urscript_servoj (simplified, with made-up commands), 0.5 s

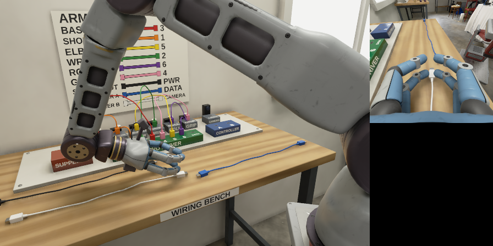R joints 11 53 98 -39 89 -109, 662 -236 51, -79 -48 -39, -52 85 0, 12, tips 18 -16 145, 18 12 144, -18 12 144, -18 -13 144. Torso joints 380. Camera 481 345 376, 24 -91 -34, -97 -24 -4
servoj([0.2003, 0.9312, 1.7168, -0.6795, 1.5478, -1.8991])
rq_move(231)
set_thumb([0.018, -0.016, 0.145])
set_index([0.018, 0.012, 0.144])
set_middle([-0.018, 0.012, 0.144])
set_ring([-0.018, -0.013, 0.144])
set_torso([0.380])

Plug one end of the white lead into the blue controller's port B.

servoj([0.1998, 0.9760, 1.7028, -0.6806, 1.5224, -1.8793])
rq_move(202)
set_thumb([0.018, -0.021, 0.147])
set_index([0.018, 0.021, 0.147])
set_middle([-0.018, 0.021, 0.147])
set_ring([-0.018, -0.021, 0.147])
